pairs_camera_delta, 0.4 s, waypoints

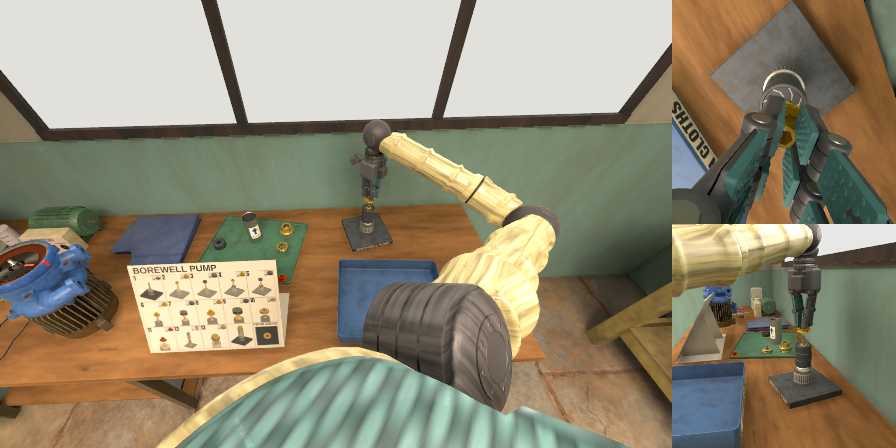R 127 -115 976, 1 69 72, 66 -54 51, 11. Base. Head -55 45. Camera 848, -1 -69 -72

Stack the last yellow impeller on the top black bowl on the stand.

position x=+0 y=+11 z=+10 rotation rx=+0.0 ry=+0.1 rz=+0.1 grip=-2 | base forward=+0 left=+0 turn_left=+0.0 | head pan=+0.1 tilt=+0.0
